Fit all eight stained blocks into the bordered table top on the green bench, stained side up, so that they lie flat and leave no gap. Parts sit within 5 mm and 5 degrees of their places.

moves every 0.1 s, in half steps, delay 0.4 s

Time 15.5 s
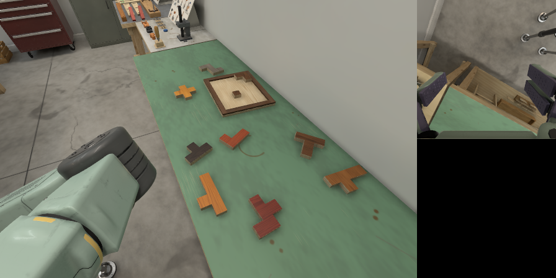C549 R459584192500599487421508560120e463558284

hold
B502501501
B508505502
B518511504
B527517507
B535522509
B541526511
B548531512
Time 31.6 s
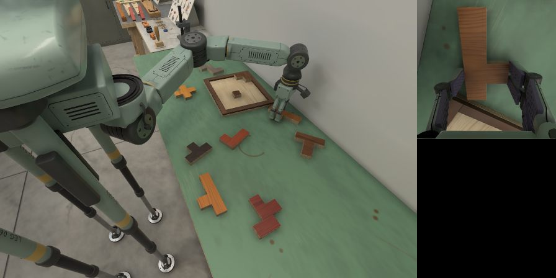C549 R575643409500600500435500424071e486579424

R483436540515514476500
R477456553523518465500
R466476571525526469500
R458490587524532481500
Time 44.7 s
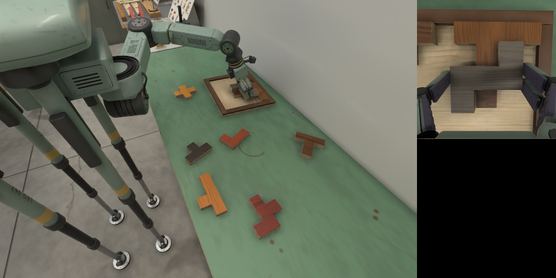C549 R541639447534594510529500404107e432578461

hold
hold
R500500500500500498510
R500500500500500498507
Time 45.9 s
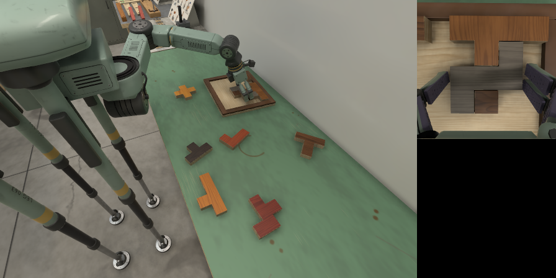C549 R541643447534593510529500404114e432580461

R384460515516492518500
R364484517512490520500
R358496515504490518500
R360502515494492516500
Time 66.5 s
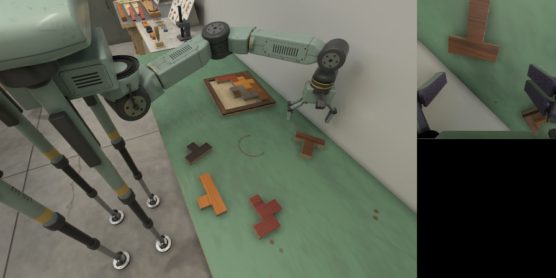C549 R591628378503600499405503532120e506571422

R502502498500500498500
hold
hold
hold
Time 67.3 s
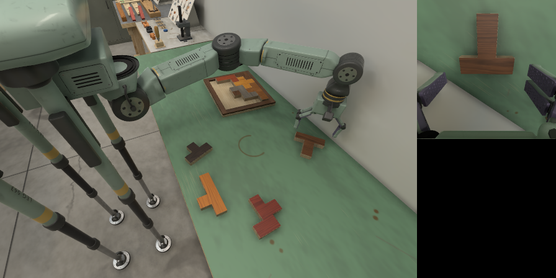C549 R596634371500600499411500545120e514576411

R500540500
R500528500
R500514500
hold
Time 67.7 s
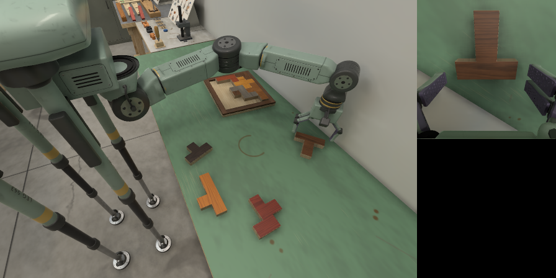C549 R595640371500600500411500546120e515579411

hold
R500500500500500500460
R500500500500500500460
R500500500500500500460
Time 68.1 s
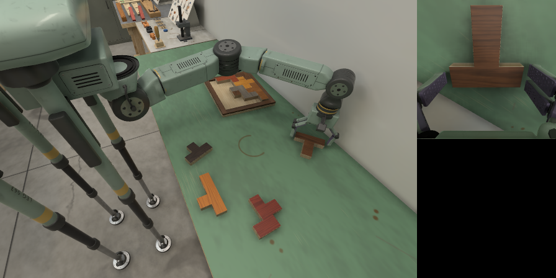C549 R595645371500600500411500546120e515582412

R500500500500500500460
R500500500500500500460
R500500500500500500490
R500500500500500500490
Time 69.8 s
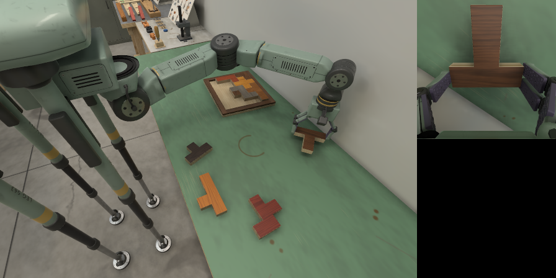C549 R593637374502600501408502540107e513578414

R432488574493448468500e388482585
R430494578491446474500
R426498582490444484500
R420500588488442494500
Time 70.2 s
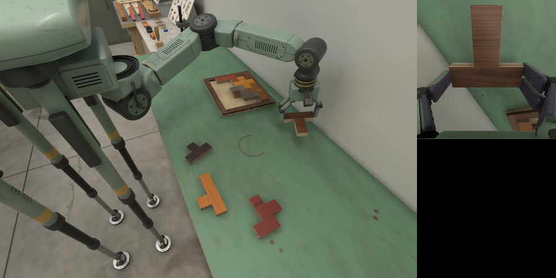C549 R581627387521598502402520508107e496568433

R420500586488442500500
R418502588488440502500
R418502588486440500500
R416500590486440498500
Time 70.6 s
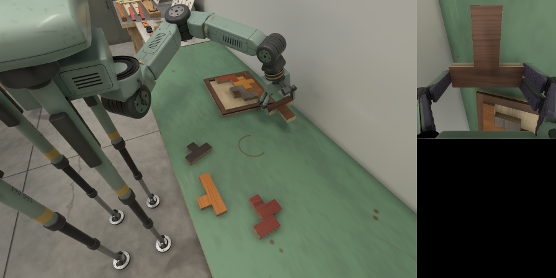C549 R566626403535593508412536470107e473565449

R418500586488442498500
R418500588490440500500
R420502586488440504500
R420502584484442506500
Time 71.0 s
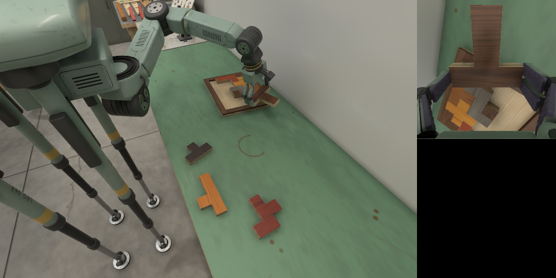C549 R549626421531594513433531433107e453563455

R426502578480446512500
R428504576478446518500
R432510572477448523500
R432516570477448523500
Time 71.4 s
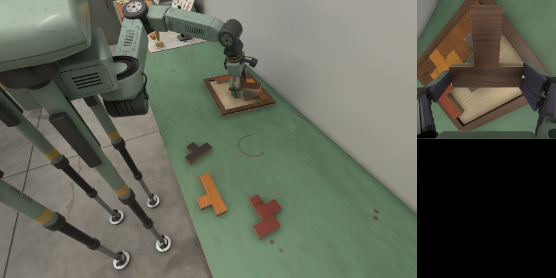C549 R532626439524596516467524409107e433563457

R435526563480454516500
R443534557488460510500
R461538541496472504500
R479536522500484502500
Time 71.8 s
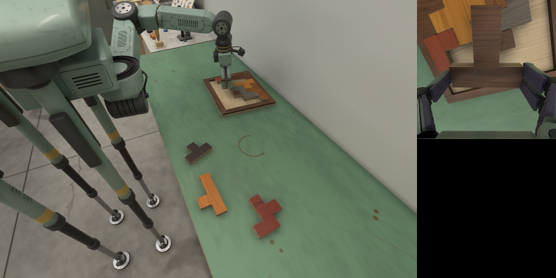C549 R517628454508599507502506400107e423563457

R492522508
R498508502500498500500
hold
hold
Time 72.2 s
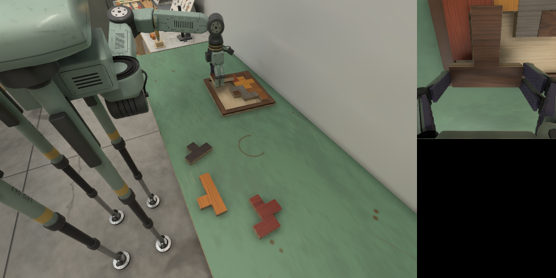C549 R507634465501600499527499404107e417566457

hold
hold
R502502500
R504504502500502502500
R504506502
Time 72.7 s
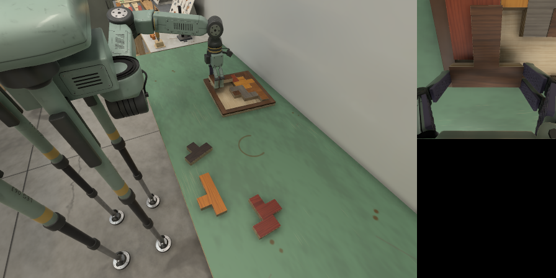C549 R506636465501600500529499404107e416567457

R502508500
R500512500
R500516500
R498518500
R498516500
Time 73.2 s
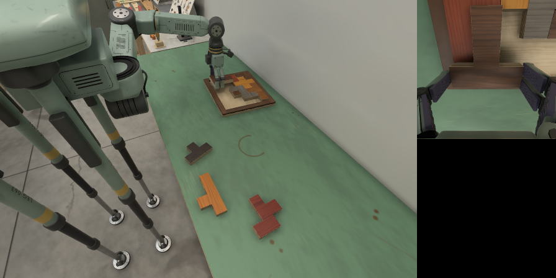C549 R507637465499600500528500404107e418568457

R500512500
R500510500
hold
hold
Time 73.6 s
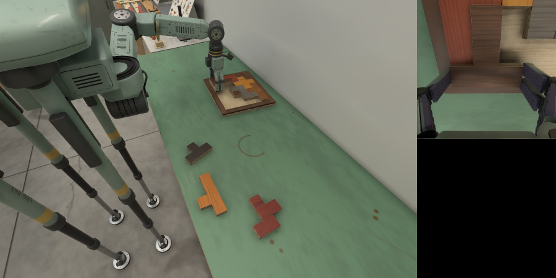C549 R507641465500600500528500404107e418569458

hold
R498500502
hold
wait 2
R500500500500500500510
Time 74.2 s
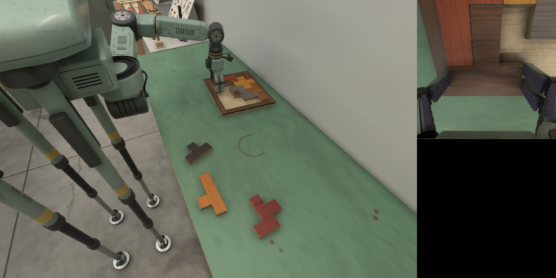C549 R507642465500600500528500404107e418570458

R500500500500500500507
hold
hold
R500490500
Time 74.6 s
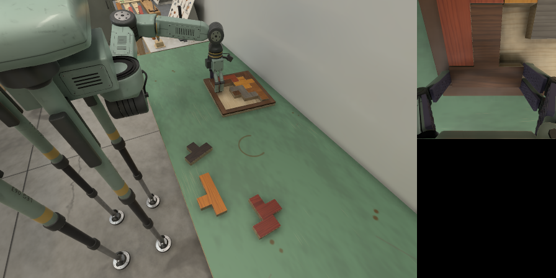C549 R507642466500600500528500404107e418570458

R500472500
R502454490500508500460
R507444472502524498460
R513448454504542498460
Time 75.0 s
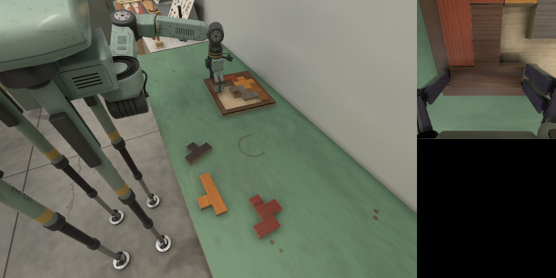C549 R507642466500600500528500404114e418570458

R517460444506554496460e506490498
R519474438508558496460e506500502
R519482436510560494465
R519488438512560492500
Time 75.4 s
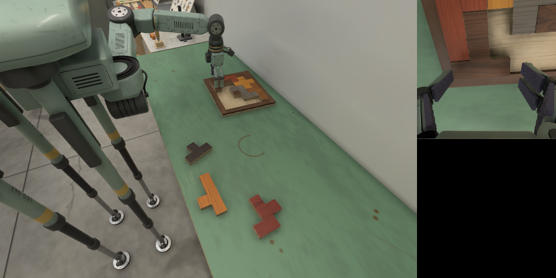C549 R507634463500600500521500402105e417566457

R519490436512562492500
R517494434512560494500
R517494434512560496500
R516496432510560498500
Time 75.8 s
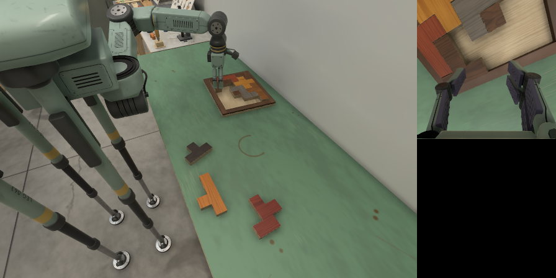C549 R511627449506600506476507403065e418565457

R516498432508562502500
R512500432506562504500
R510500430504562506500
R510500430504560508500
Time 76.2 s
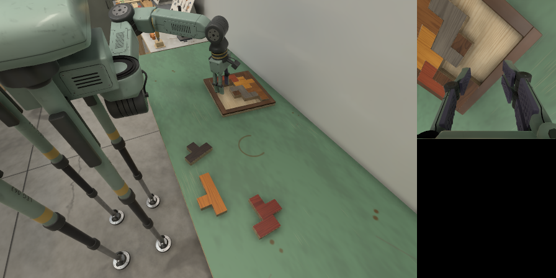C549 R515626436514598511438517424053e420565457

R510502430502560508500
R506502430502560508500
R504500428502560508500
R504500428502562508500
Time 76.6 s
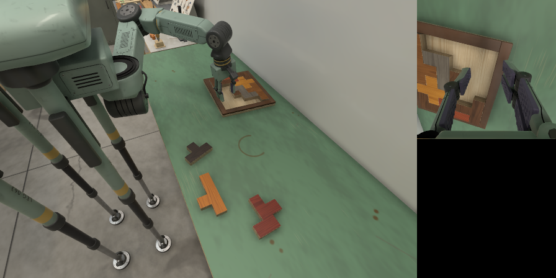C549 R517626421515598509411518459053e427565458

R504500428502562508500
R500500428502562508500
R500500426502560508500
R498502426500560506500
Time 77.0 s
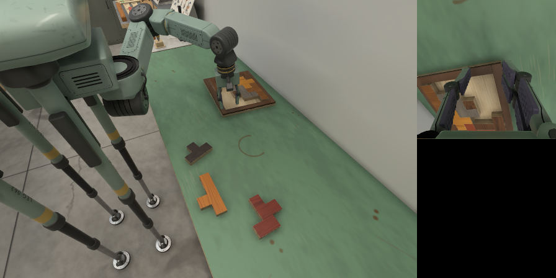C549 R519626408513599506401513496053e438566458

R498502426500560506500
R494500422502562504500
R494500422502562502500
R492500422502562500500
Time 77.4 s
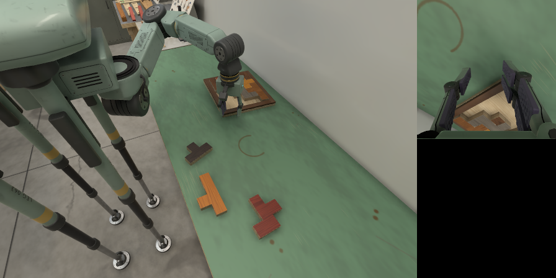C549 R519626391509600503410507543053e452566457

R492500422502562500500
R490500422502562500500
R488500420502564500500
R486500420502562500500
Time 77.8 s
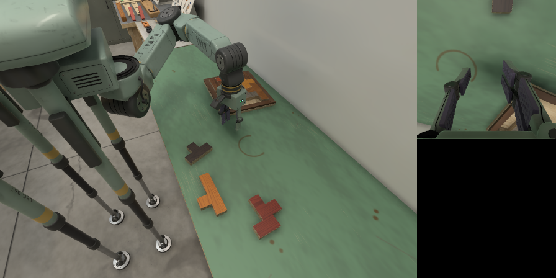C549 R518626375507600501438504578053e466567453

R486500420502562502500
R484502418502562504500
R484502420502560504500
R482502416500562504500
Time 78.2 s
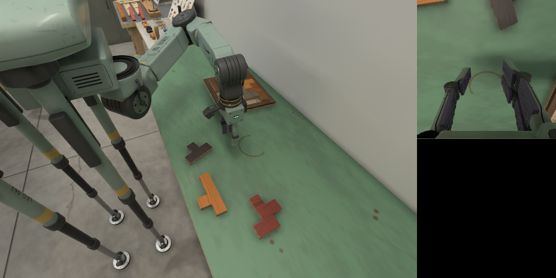C549 R516626359507600500478502597053e480568446

R480502418500562502500
R480502420502560502500
R480502416502562502500
R480506416502562504500
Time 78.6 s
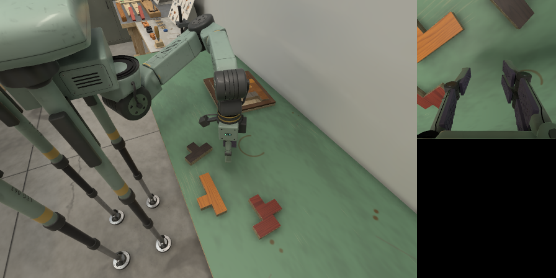C549 R513626342505600499522500597053e495569434

R478508416502562504500
R480510424502558502500
R480512430500552502500
R487514446500540502500
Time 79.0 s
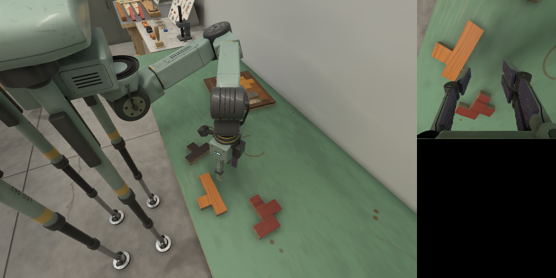C549 R509627325502600499562499578053e509570418

R491516460500530500500
R493514476500518500500
R496508490498508500500
R500502498
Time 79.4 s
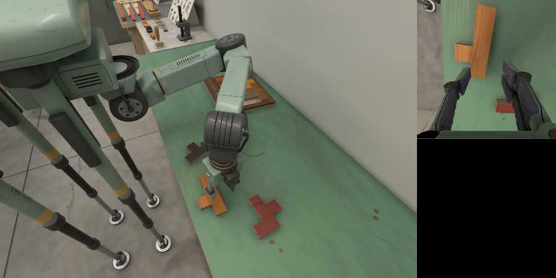C549 R505629310500600501587500548053e518572401

hold
hold
hold
R498514502
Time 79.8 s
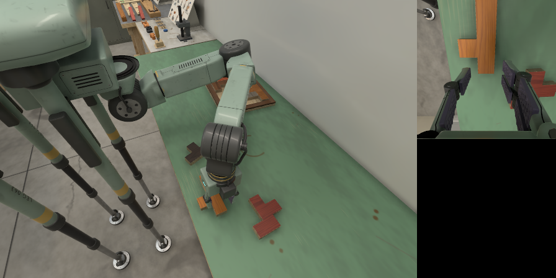C549 R504631306500600501593500538053e520574394

R496528502
R498540502500498500500
R500542500
R498536500
R498526500
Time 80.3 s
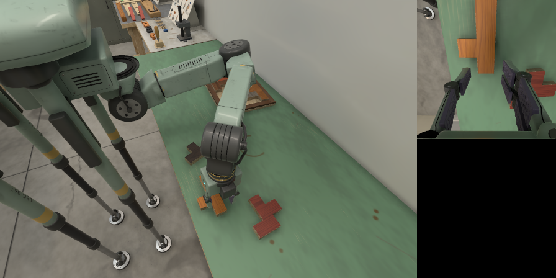C549 R504632306500600500592500538053e520575395

R500512500
hold
hold
R500500500500500500460
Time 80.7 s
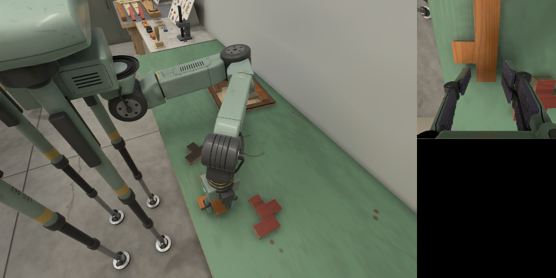C549 R503640306500600500592500539053e521579395

R500500500500500500460
R500500500500500500460
R500500500500500500460
R500500500500500500462
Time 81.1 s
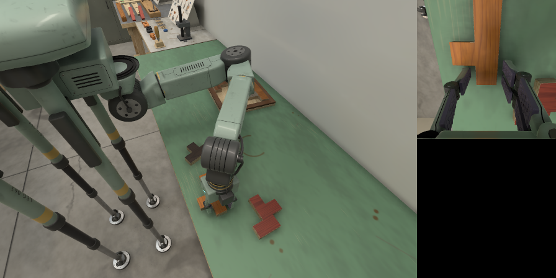C549 R503642306500600500592500539053e521579395

hold
hold
hold
hold
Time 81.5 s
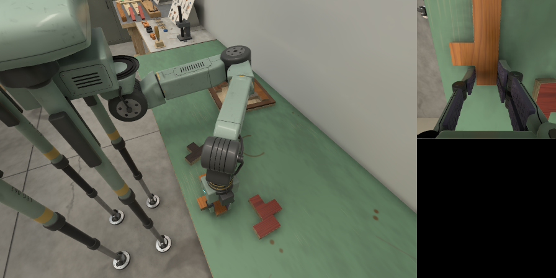C549 R503642306500600500592500539035e521579395

hold
R502480504500496500500
R504460510500490500500
R511448526500474498500
R515450542498458498500
R519458554498446498500
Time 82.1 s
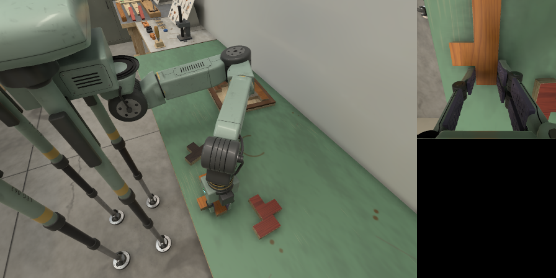C549 R503642306500600500592500539035e521579395

R521468558498440498500
R523478559496436498500
R525482561496434496500
R521488562496438498500
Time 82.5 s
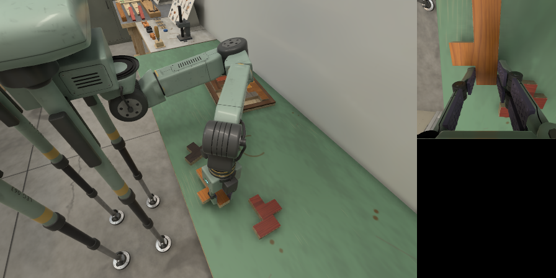C549 R505633311501600499584499554035e518574401

R521490562496436498500
R521494562496436498500
R523496559496438498500
R521498562496438498500
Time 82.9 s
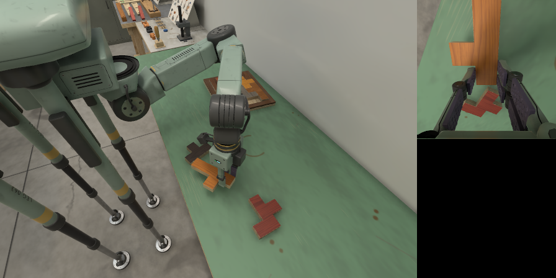C549 R510627323504600497552500585035e510570415

R519500562498438500500
R519500562498434500500
R519500558498436500500
R517500558496438500500
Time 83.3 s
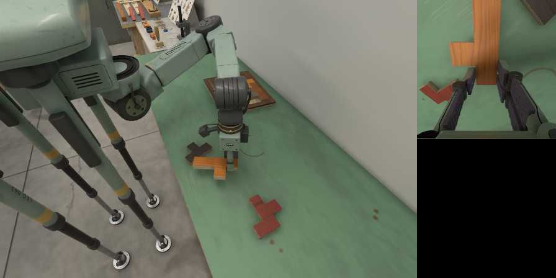C549 R514626336507600496509503600035e501568428

R517500560496438500500
R517498560496438500500
R517498560496436498500
R515500558496436498500
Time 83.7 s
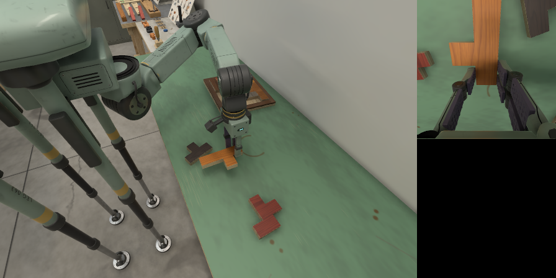C549 R518626349509600498463505593035e491566438

R513500558496436498500
R513500558496436498500
R511500558496436498500
R511500558494436496500
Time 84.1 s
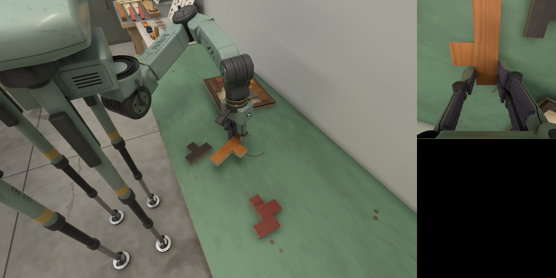C549 R522626361510600498426508567035e480564445

R511498556494438496500
R511498558494436496500e458510519
R509500556496438496500e466524521
R509500556494438494500e462520519
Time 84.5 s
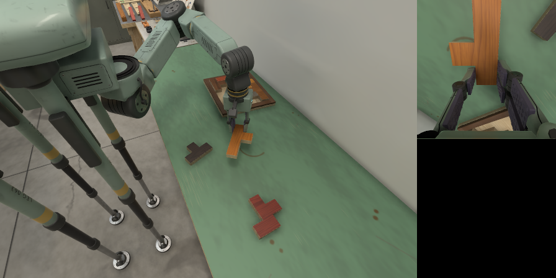C549 R525626373511599500404511527035e470562449

R507500556494436494500
R507500554494436496500
R505500554494438498500
R505498554492438500500
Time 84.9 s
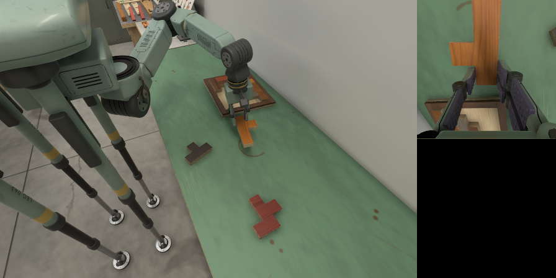C549 R527626385514599502403514482035e461564453

R505498554492438502500
R503502554492436504500
R503504552492438508500
R503504554490436508500
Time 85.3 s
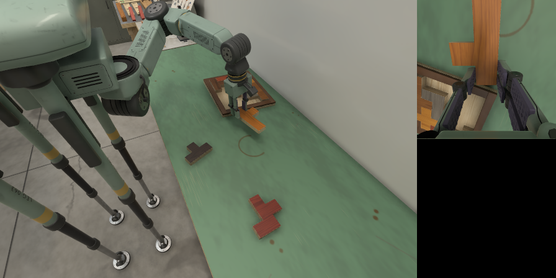C549 R528626396515599504421515440035e453564456

R503504554492438510500
R501508554492436510500
R501510550494438508500
R501514546496444506500
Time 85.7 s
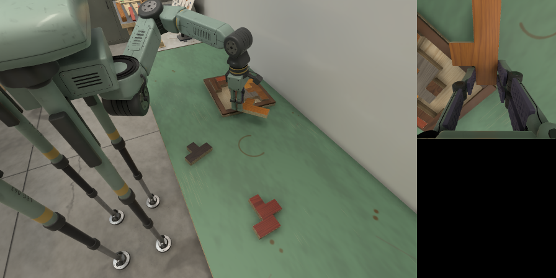C549 R529626407510599504456508411035e448562456

R501516540498452504500
R503520532498462502500
R502522522500474500500
R500516510
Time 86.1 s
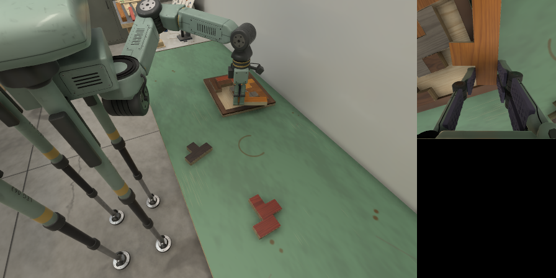C549 R530628418502600501499501400035e446561456

hold
hold
R500498500500500500500
hold
